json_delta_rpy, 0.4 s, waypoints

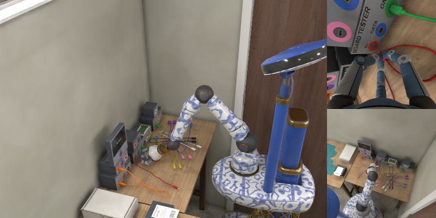R 639 -3 871, 76 -12 -63, -62 12 -77, 1, tips 0 -4 145, 10 4 146, -10 4 146. Base. Camera 140 1453 2189, 20 -82 -54, -98 -21 -4

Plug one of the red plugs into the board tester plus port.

{"arm": {"position": {"x": 8.7, "y": -1.4, "z": 3.3}, "rotation": {"roll": 0.0, "pitch": -0.6, "yaw": 0.2}, "grip": 0.05, "thumb": {"thumb_x": 0.0, "thumb_y": 3.4, "thumb_z": -2.1}, "index": {"index_x": -27.0, "index_y": -6.0, "index_z": -17.9}, "middle": {"middle_x": 27.0, "middle_y": -6.1, "middle_z": -17.9}}}
